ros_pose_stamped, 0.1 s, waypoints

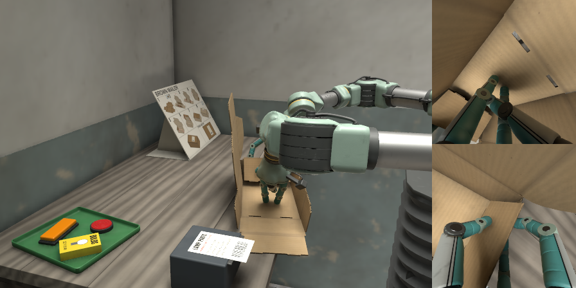R 640 -143 877, 49 20 -85, 37 -93 0, 40, tips 0 -33 146, 22 13 145, -22 13 145. L 543 12 843, 12 -29 -95, -11 95 -30, 30, tips 0 -33 130, 13 -12 156, -16 -8 156. Base. Camera 277 908 1286, 42 -86 -29, -90 -44 0
right_pose: {position: {x: 0.6401, y: -0.1431, z: 0.8771}, orientation: {x: -0.944, y: -0.183, z: -0.270, w: 0.054}}
right_gripper: {position: 0.0395}
right_thumb: {thumb_x: 0.0000, thumb_y: -0.0327, thumb_z: 0.1464}
right_index: {index_x: 0.0217, index_y: 0.0131, index_z: 0.1449}
right_middle: {middle_x: -0.0218, middle_y: 0.0128, middle_z: 0.1448}
left_pose: {position: {x: 0.5433, y: 0.0120, z: 0.8431}, orientation: {x: -0.065, y: 0.985, z: -0.152, w: 0.049}}
left_gripper: {position: 0.0302}
left_thumb: {thumb_x: 0.0000, thumb_y: -0.0333, thumb_z: 0.1304}
left_index: {index_x: 0.0134, index_y: -0.0124, index_z: 0.1559}
left_middle: {middle_x: -0.0158, middle_y: -0.0081, middle_z: 0.1557}
base: {forward: 0.0000, left: 0.0000, turn_left: 0.000}

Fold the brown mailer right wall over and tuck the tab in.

right_pose: {position: {x: 0.6414, y: -0.1432, z: 0.8755}, orientation: {x: -0.945, y: -0.180, z: -0.268, w: 0.052}}
right_gripper: {position: 0.0245}
right_thumb: {thumb_x: 0.0000, thumb_y: -0.0252, thumb_z: 0.1446}
right_index: {index_x: 0.0215, index_y: 0.0129, index_z: 0.1449}
right_middle: {middle_x: -0.0220, middle_y: 0.0124, middle_z: 0.1440}
left_pose: {position: {x: 0.5446, y: 0.0119, z: 0.8426}, orientation: {x: -0.065, y: 0.985, z: -0.151, w: 0.048}}
left_gripper: {position: 0.0296}
left_thumb: {thumb_x: 0.0000, thumb_y: -0.0335, thumb_z: 0.1306}
left_index: {index_x: 0.0183, index_y: -0.0012, index_z: 0.1556}
left_middle: {middle_x: -0.0156, middle_y: -0.0081, middle_z: 0.1557}
base: {forward: 0.0002, left: -0.0001, turn_left: 0.000}
